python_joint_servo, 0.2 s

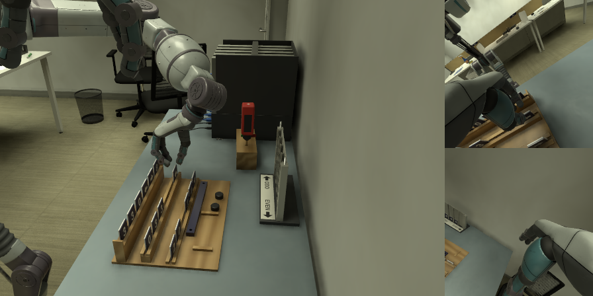R joints 16 124 23 119 102 -57 45, 605 -339 1339, 0 0 -100, 100 0 0, 119, tips 21 -14 152, 30 130 154, 6 130 155. L joints 106 44 -105 98 112 -95 -129, 576 218 885, 1 0 -100, 100 -2 1, 14, tips 21 -41 153, 30 -75 155, 5 -75 155. Torso joints 489. Base. Camera 808 -720 1433, -7 88 -47, 100 8 0
right.servo_j([0.280, 2.168, 0.401, 2.078, 1.776, -1.003, 0.781])
right.gripper.move(0.119)
right.move_thumb(0.021, -0.014, 0.152)
right.move_index(0.030, 0.130, 0.154)
right.move_middle(0.006, 0.130, 0.155)
left.servo_j([1.853, 0.763, -1.836, 1.702, 1.958, -1.651, -2.255])
left.gripper.move(0.014)
left.move_thumb(0.021, -0.041, 0.153)
left.move_index(0.030, -0.075, 0.155)
left.move_middle(0.005, -0.075, 0.155)
torso.move(0.489)
base.move(0.000, 0.000, 0.000)

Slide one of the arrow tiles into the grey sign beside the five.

left.servo_j([1.843, 0.760, -1.837, 1.695, 1.951, -1.646, -2.259])
left.gripper.move(0.015)
left.move_thumb(0.021, -0.040, 0.153)
left.move_index(0.030, -0.076, 0.155)
